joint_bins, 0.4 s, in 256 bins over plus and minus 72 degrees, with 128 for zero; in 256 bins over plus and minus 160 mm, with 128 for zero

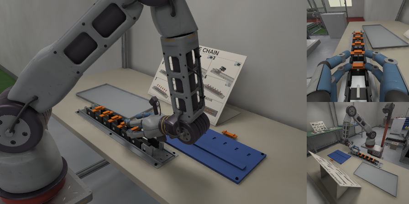R joints 34 40 128 52 76 -79, 640 -2 909, -1 93 -37, 100 1 0, 33, tips 18 -25 147, 18 24 146, -18 25 146, -18 -24 146. Torso joints 379. Base. Camera 154 -574 1341, 64 64 -42, 71 -70 3

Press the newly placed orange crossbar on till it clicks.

128 123 128 127 130 133 68 128 128 128 128 128 128 128 128 128 128 128 128 128 128 128 128
